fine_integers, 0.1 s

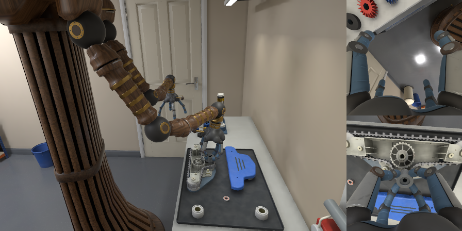R 595 -66 94, -17 -2 -99, 84 52 -16, 43, tips 0 -28 178, 30 0 178, 0 34 178, -32 1 178. L 481 552 143, 0 0 -100, 0 -100 0, 195, tips 0 110 179, 110 0 179, 0 -110 179, -110 0 179. Base. Camera 252 -1084 775, 13 92 -37, 98 -17 -6
59520,-6635,9351,-14587,-26198,1553,4254,0,-2769,17842,2974,32,17836,4,3445,17808,-3180,68,17829,48095,55217,14348,31404,-3,-44,19540,0,10974,17884,10976,1,17882,-2,-10981,17880,-10982,2,17879,0,0,0

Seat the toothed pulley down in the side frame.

59529,-6902,10152,-15448,-26644,683,2784,0,-1356,17139,812,33,16793,37,1327,16868,-991,-101,16741,48086,55204,14360,31410,-3,-56,19540,0,10974,17884,10976,1,17882,-2,-10981,17880,-10982,2,17879,5,12,2
